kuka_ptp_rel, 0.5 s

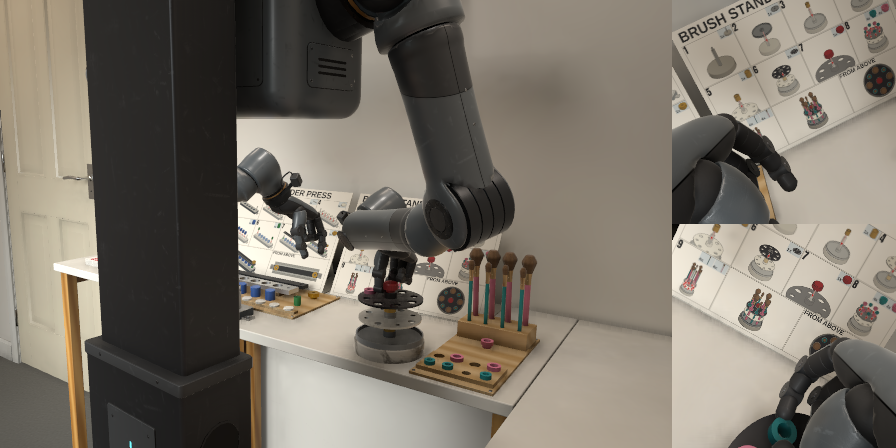R joints 8 21 -61 95 -15 -56 75, 443 22 911, -1 18 -98, 100 4 0, 6, tips 17 29 108, 25 60 110, 6 44 69, -13 41 61. L joints 15 77 -73 122 -10 -38 111, 417 209 975, 0 -26 -97, -99 -10 2, 20, tips 17 -21 123, 26 -71 124, 6 -44 75, -13 -40 67. Torso joints 886. Base. Camera -528 -605 1250, 77 61 -17, 62 -78 1

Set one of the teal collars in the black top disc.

R: PTP_REL {A1 0.06, A2 -0.15, A3 -0.04, A4 -0.32, A5 -0.07, A6 0.14, A7 0.08}
R: GRIP(10.3)
R: SET_thumb({thumb_x -0.8, thumb_y -6.1, thumb_z 1.0})
R: SET_index({index_x 0.0, index_y 5.3, index_z 1.5})
